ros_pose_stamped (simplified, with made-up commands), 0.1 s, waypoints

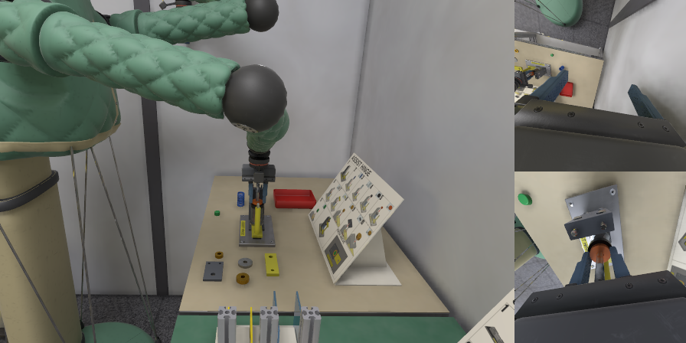R 624 80 124, 0 0 -100, 100 1 0, 35. L 302 578 640, 0 0 -100, 0 100 0, 110. Base. Camera 586 -992 602, 3 94 -33, 100 -2 3
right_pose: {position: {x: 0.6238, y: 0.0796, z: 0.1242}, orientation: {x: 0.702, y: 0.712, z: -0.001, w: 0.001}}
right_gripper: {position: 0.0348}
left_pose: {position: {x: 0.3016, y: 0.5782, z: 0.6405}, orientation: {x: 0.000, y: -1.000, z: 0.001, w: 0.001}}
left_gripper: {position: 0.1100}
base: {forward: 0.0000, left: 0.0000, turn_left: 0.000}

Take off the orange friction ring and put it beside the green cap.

right_pose: {position: {x: 0.6239, y: 0.0795, z: 0.1745}, orientation: {x: 0.705, y: 0.710, z: 0.001, w: 0.003}}
right_gripper: {position: 0.0000}
left_pose: {position: {x: 0.3018, y: 0.5773, z: 0.6408}, orientation: {x: 0.000, y: -1.000, z: 0.000, w: 0.001}}
base: {forward: 0.0002, left: -0.0002, turn_left: 0.000}
